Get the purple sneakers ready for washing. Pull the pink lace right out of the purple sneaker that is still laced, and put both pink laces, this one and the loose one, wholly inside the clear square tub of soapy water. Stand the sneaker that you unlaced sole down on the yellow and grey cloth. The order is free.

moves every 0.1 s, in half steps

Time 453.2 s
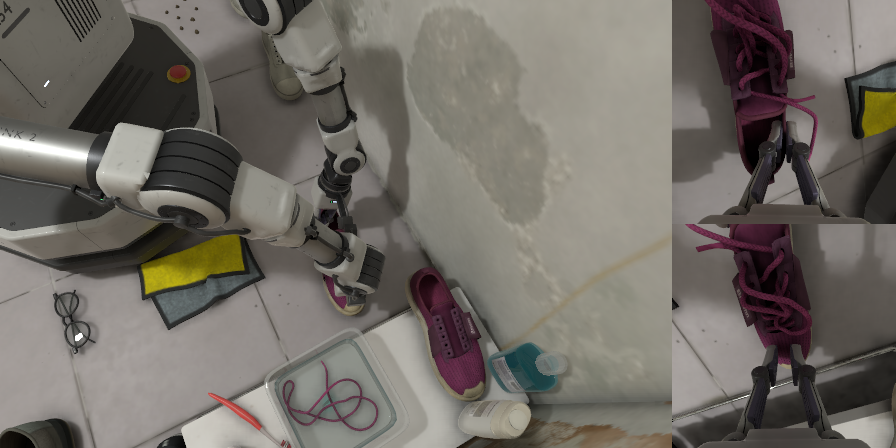C565 R518715315497599512599501513016e466604315 L503718351480593469405474483004e484596387

R497494501506506501504 L500502500
R496488500513512501500 L500504500
R493482501520520502500
R491480500524524502500
R493478501529526502500
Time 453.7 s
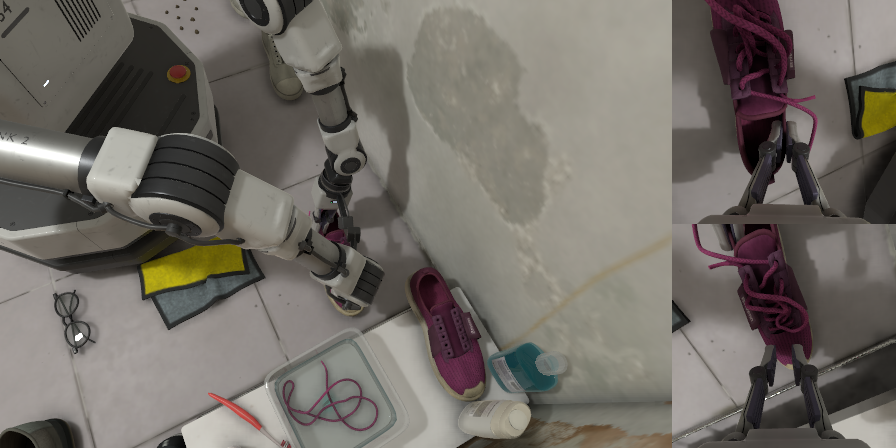C565 R517713315498598522600501502020e465601311 L503718351480593469405474483004e485597387

R493478501529526502500
R492478502530526503500
R492480502529526502500
R489482503529526502500
R489484503529526502500
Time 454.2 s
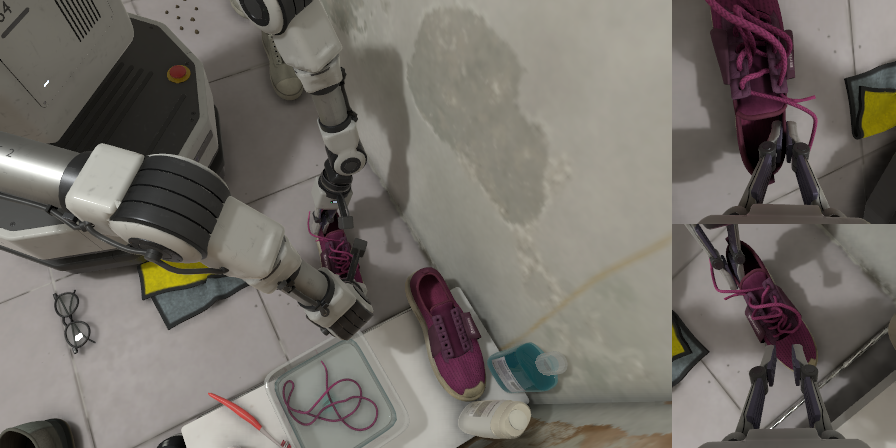C565 R515707315505588548597507477020e463599302 L503718351480593469405474483004e485597387

R486486504529526502500
R486488504529528502500
R485490506529528502500
R484494505529526502500
R481496505528528504500
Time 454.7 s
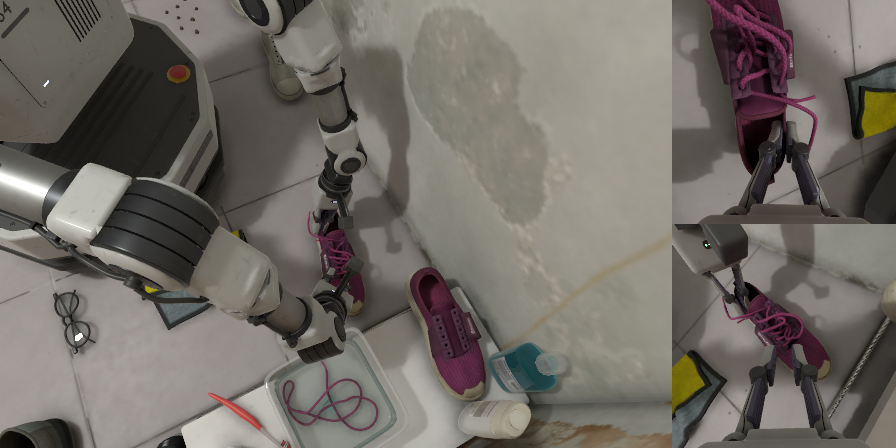C565 R512705317518573566589517457020e461599295 L503718351480593469405474483004e485597387

R481496505526528503500
R482496508526528503500
R480496507523530504500
R480496507523530504500
R481496505523530504500
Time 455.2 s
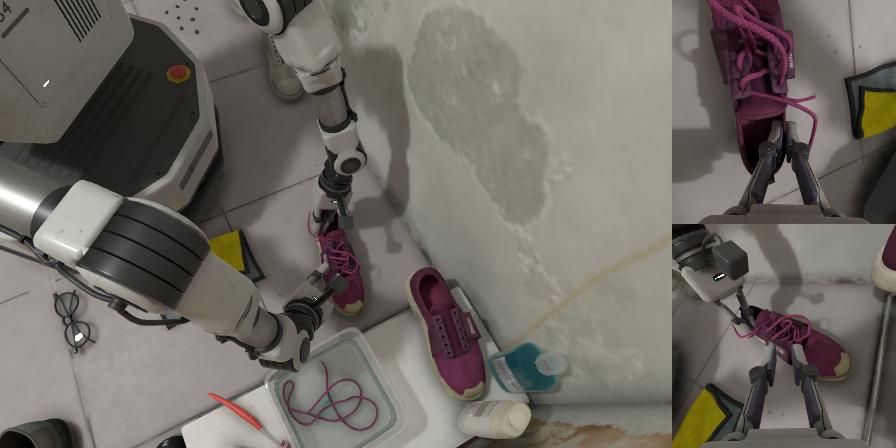C565 R507704318534559573574531440020e459599290 L503718351480593469405474483004e485597387

R482498508523530504500
R483498509520532505500
R484498512518534505500
R486500513516534504500
R487500518514536503500
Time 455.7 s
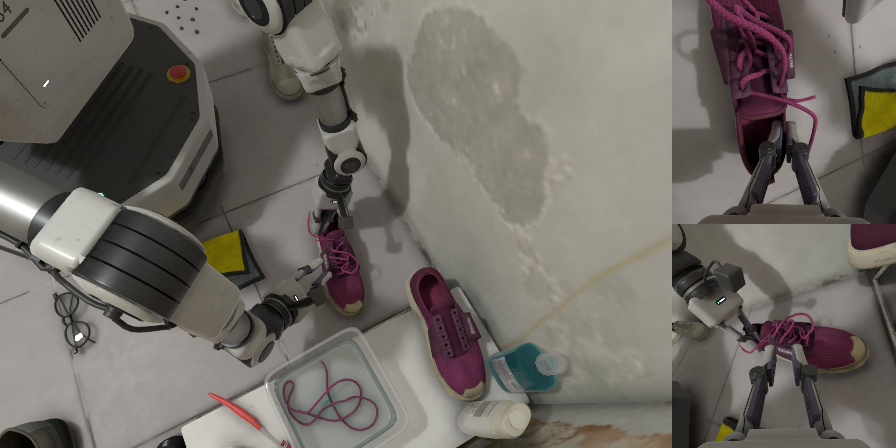C565 R503704320554548570553545428020e458600288 L503718351480593469405474483004e485597387

R489500519510536503500
R492500523506536501500
R496500528502538501500
R497502533494536499500
R500504532488530498500
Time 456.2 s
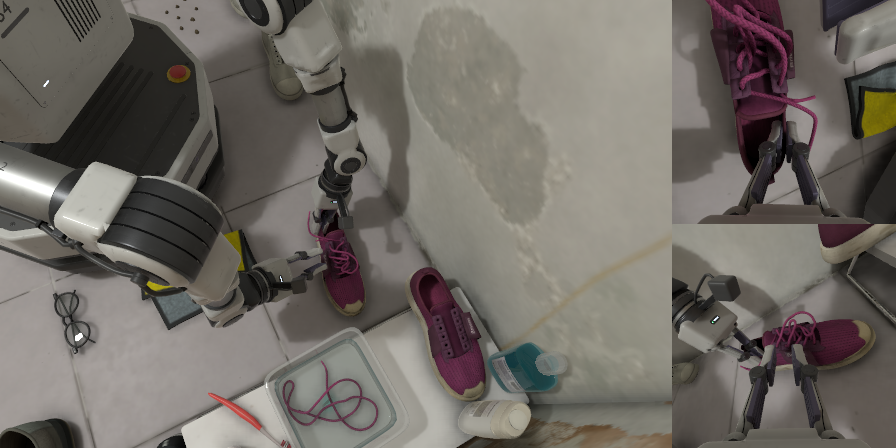C565 R501704327573546550526549417020e462600299 L503718351480593469405474483004e485597387

R503504527488524498500
R503502520489516499500
R500500512494508499500
hold
hold
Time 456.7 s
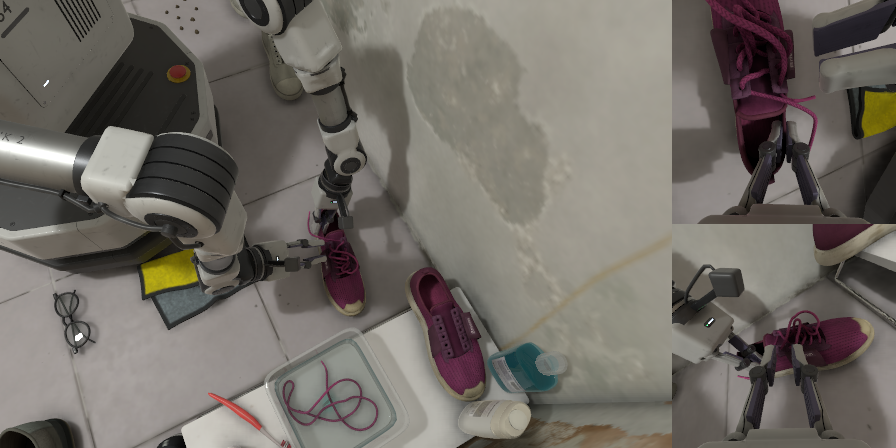C565 R501705331579548537516542411020e465600311 L503718351480593469405474483004e485597387

hold
hold
R500498500
R500496500
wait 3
R511502504
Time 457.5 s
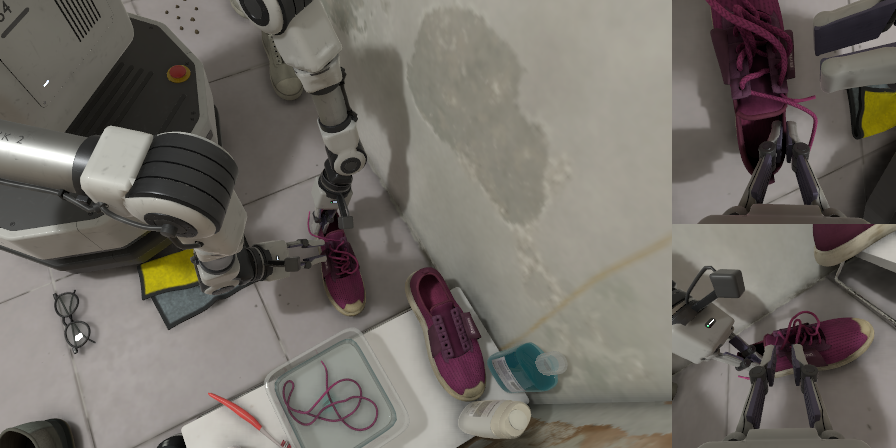C565 R501705331579548537516542411020e465600311 L503718351480593469405474483004e485597387

R520508509
R524510511
R522508510
R513504505
hold
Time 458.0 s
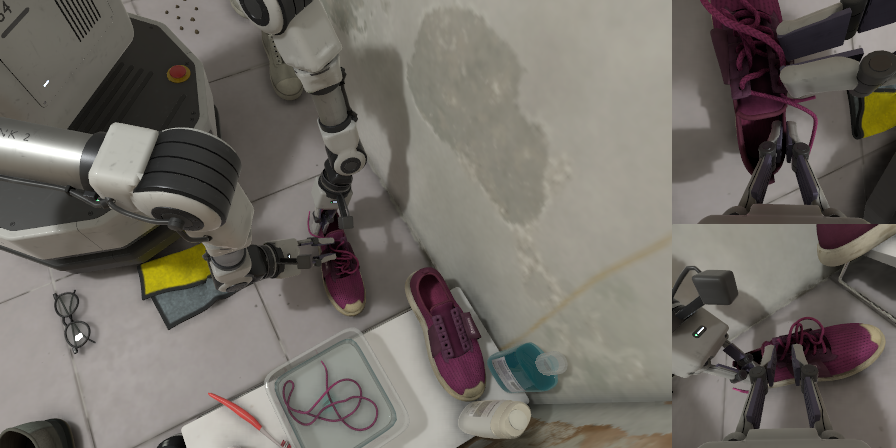C565 R506707333579548537516542411020e465601313 L503718351480593469405474483004e485597387

R500498500
hold
hold
R500498500498500499480
hold
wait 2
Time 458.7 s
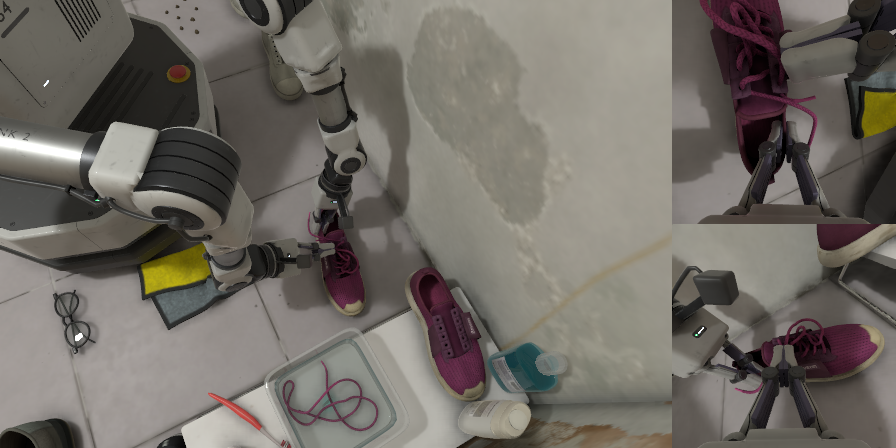C565 R506707333579548537516541410000e465601314 L503718351480593469405474483004e485597387

hold
hold
hold
hold
R500500500500502500516
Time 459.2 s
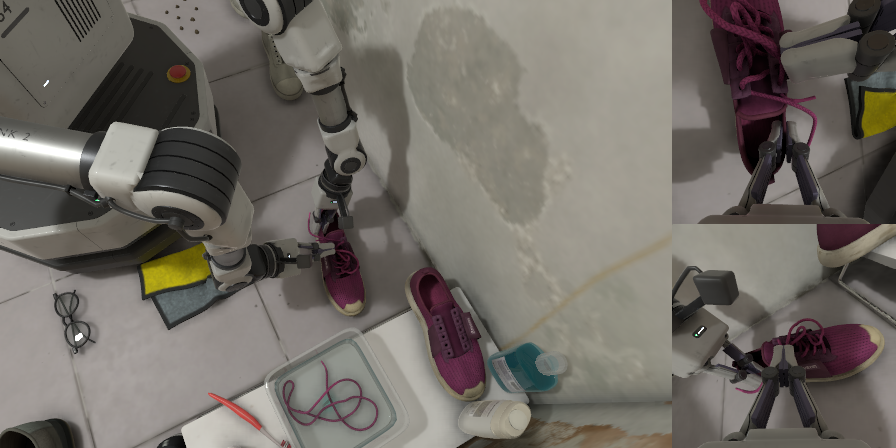C565 R506707333579548537516541410000e465601314 L503718351480593469405474483004e485597387

hold
R499498502500500500500
R499498502
R503500502
R508504502
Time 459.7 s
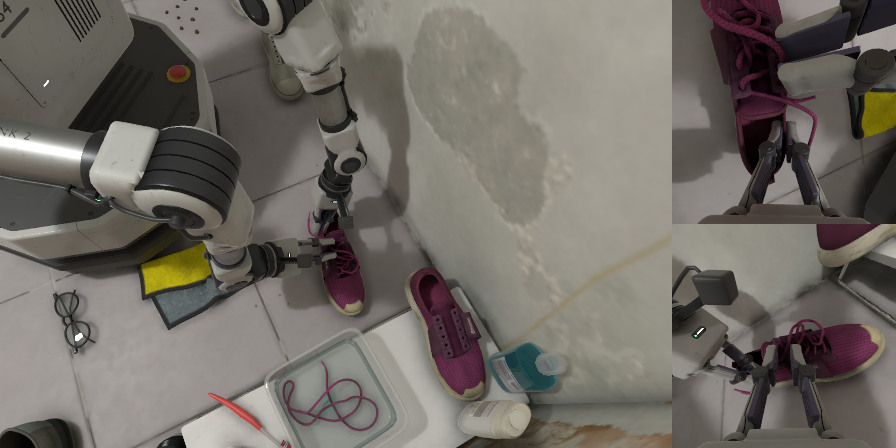C565 R507707334580548536516541410016e466602314 L503718351480593469405474483004e485597387

R511504504
R510506506
R509504505
hold
hold
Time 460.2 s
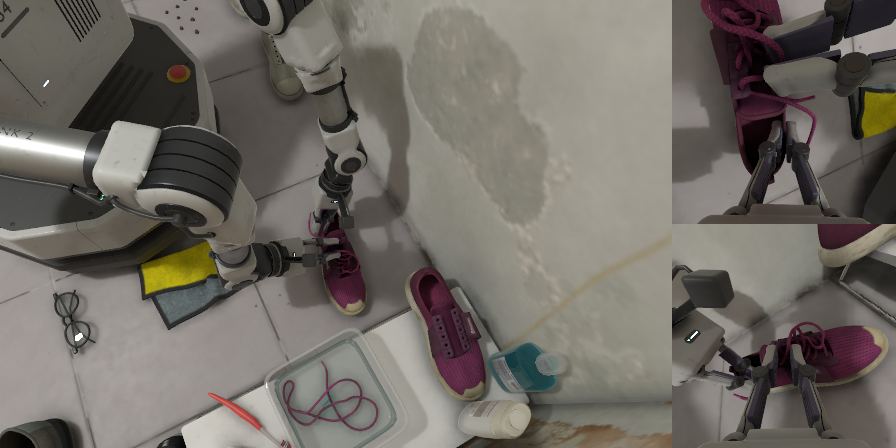C565 R509708334580548536516541410016e466603315 L503718351480593469405473482004e485597387

hold
R501500503500500500484
hold
hold
hold
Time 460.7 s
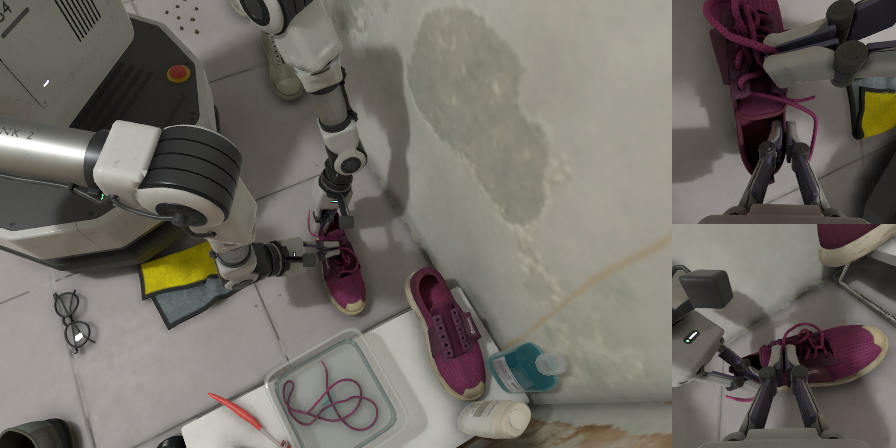C565 R509708334580549536515541410002e466603315 L503718351480593469405473482004e485597387

hold
hold
hold
hold
hold
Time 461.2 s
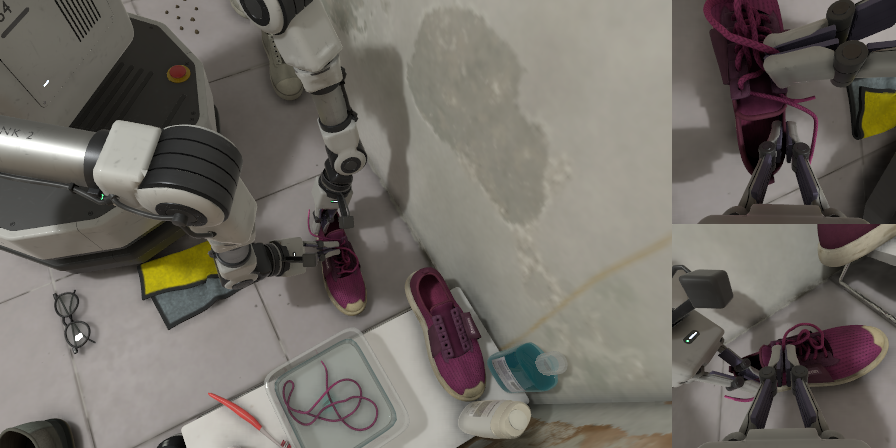C565 R509708334580549536515541410002e466603315 L503718351480593469405474482004e485597387

R497486498
R494472494
R493466492
R493472492
R496482495
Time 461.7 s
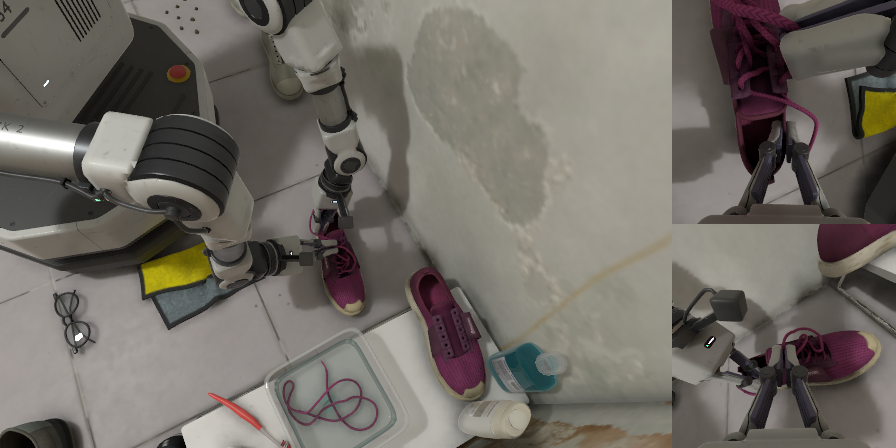C565 R508702333580549536516541410002e466597314 L503718351480593469405474483004e485597387

hold
hold
hold
hold
R500476491
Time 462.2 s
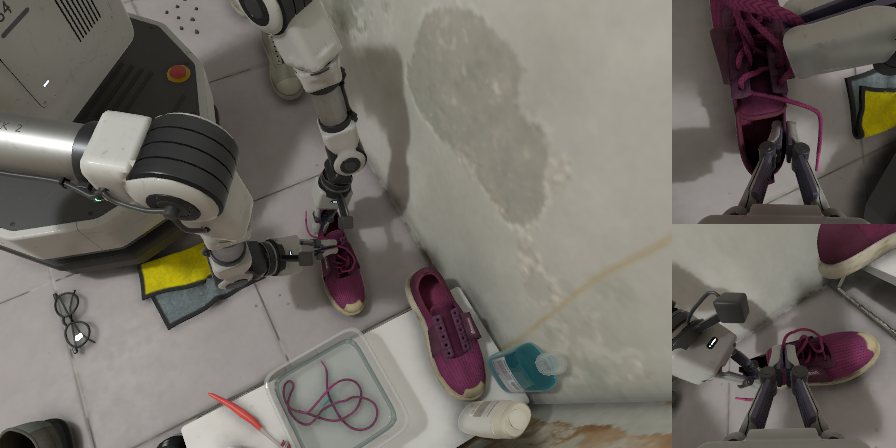C565 R507701333580549536516541410002e466596314 L503718351480593469405474483004e485597387

R498454483
R491446479500498504500 L499504502500500500500
R479456481500494509500
R466476483496490519500 L497504501
R452492487494488527500
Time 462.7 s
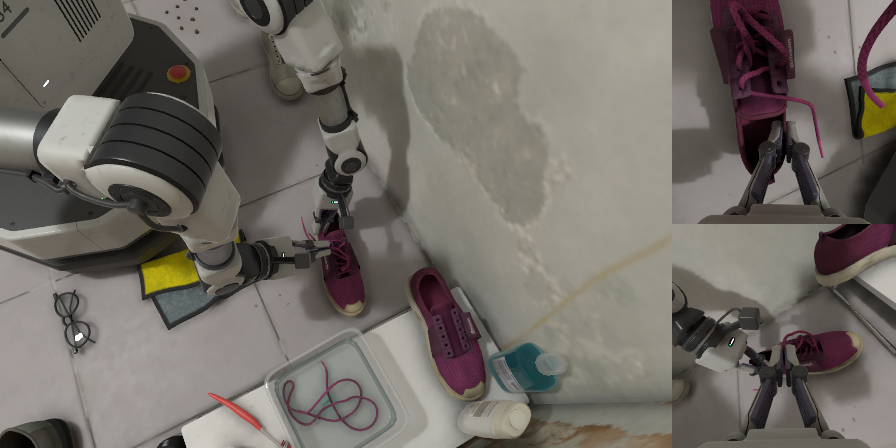C565 R502692328573556539516541410002e464584309 L503718351480593469405473483004e485597387

R446506490494486531500
R446516495495484534500
R452528500494482536500
R456536505494482536500
R461542508494484536500
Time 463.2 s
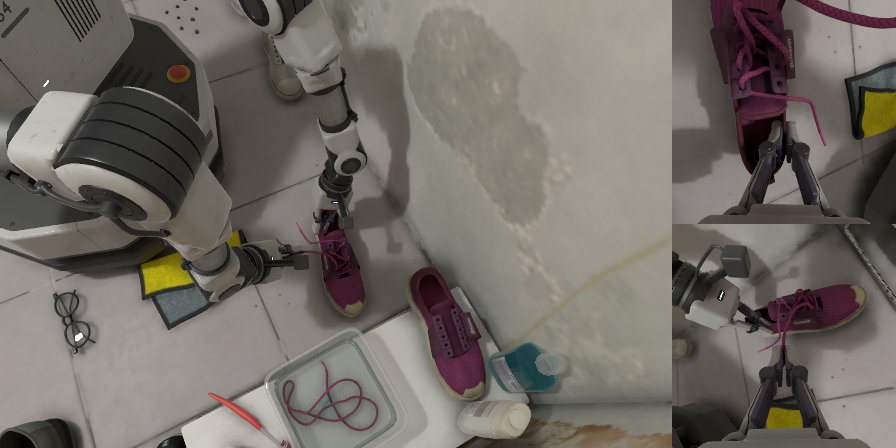C565 R489698327547576544517542411002e462578306 L503718351480593469405474483004e485597387

R466544508493486533500
R474536509495490525500
R481526505496492519500
R489512503
R495504502498498503500
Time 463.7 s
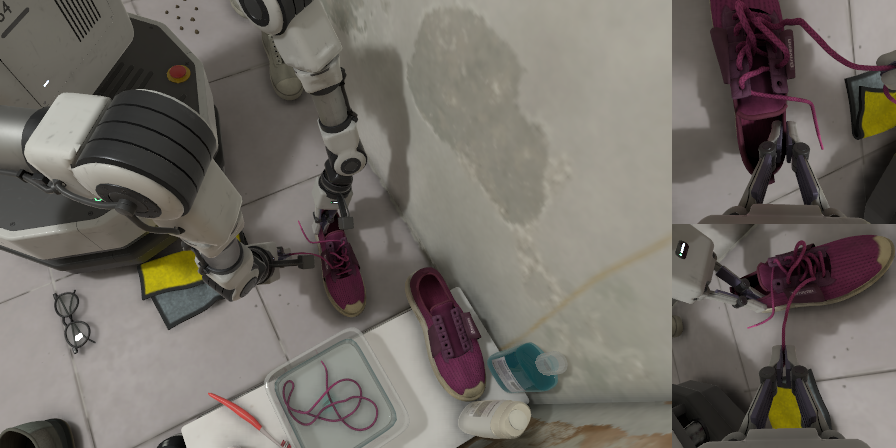C565 R484705329530584545516542410002e463581308 L503718351480593469405474483004e485597387

R499500502
hold
hold
hold
R500498500500500500526
hold
